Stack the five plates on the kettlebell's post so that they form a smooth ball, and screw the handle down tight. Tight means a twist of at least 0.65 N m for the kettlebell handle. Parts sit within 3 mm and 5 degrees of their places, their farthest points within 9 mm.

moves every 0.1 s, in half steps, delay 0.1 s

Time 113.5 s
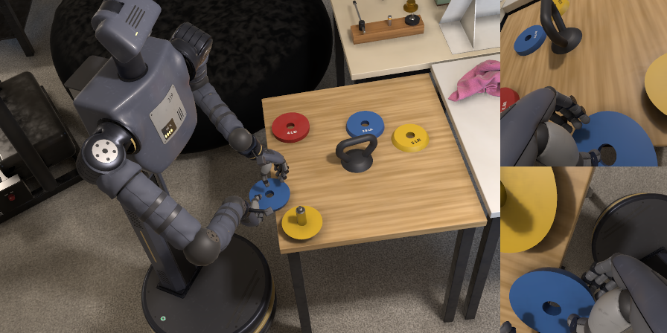C549 R449903555525537589494593463034t515522624i521571625m504571625r487571622l473574609e422815460 L463892571490596476415479451036t515480625i521429625m504428625r487428622l472426610e402836639

L493504529482448526500t499500500i500498500m499500500e472502484
L489506531479446521500t499504501e463494490
L483510530473448518500m500499500
L479516529470448513500
Ri499492498m500496498 L475520531470448512500e438476498
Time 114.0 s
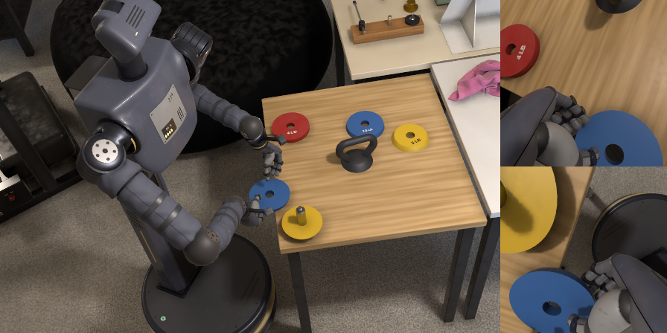C549 R449903555525537589494593463034t515522624i521571625m504571625r487571622l473574609e422815460 L460893577487586451454451426034t515478625i521429625m504429625r488428622l472426610e392835635

L473520530468450509500e452466521
L473520530468450509500e452462521
Ri499492499m500496499 L475522529468450509500e457464518
L481534517470452512500e476476512
L492540501472456512500e492496499
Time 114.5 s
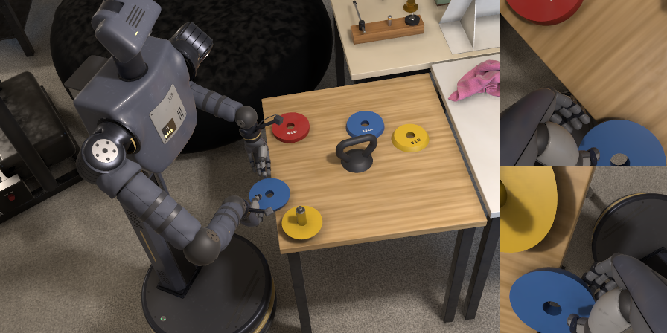C549 R449903555526537589494593463034t515522624i521571625m504571625r487571622l473574609e422815460 L454898584509567427496427432034t515478625i521428625m504429625r488428622l472426610e379827638

L503536480480470513500e511512492
L510524463488484510500e529522494
Ri500491498 L508510461495494507500e527520494
L505502466497498506500
Ri501491498 L503490480499500506500
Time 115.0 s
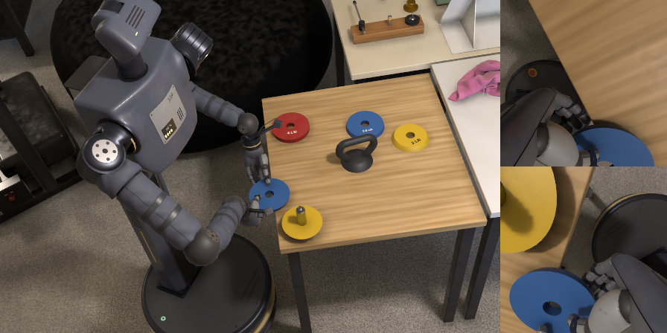C549 R449903555526537589494593463035t515522624i520572626m504572625r487571622l473574609e422815460 L455906579522556420519417447034t515478625i521428625m504429625r488428622l472426610e381829637

R498496500 L499482494
R492496499 L492484501500502502500
R484496500 L484490500
R478498499 L480494499
R476500496 L478496499i500502500
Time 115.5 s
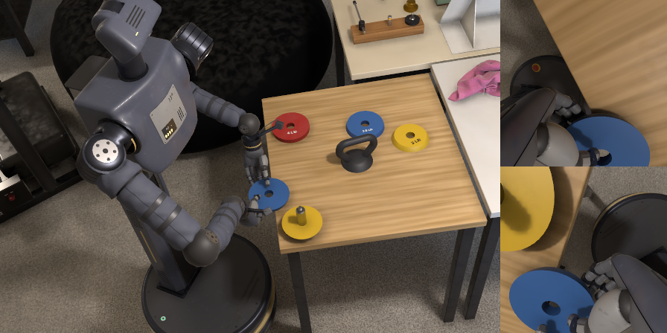C549 R447902555525537589494593463033t515522624i522571626m504570625r487571622l473574609e421816459 L454903576520556420521418447035t515478625i521427625m504428625r487426622l472426610e382829636

R484506498i499493498m501498499 Lm500502500r500503499
R492510499 L494496499i501503500r500504499
R498516498i499494498
R502518498498498502500m500499500 Lr500505498
R513512496492496501500i500498499m499502501e520492515 Li500503500m500503499r500506498
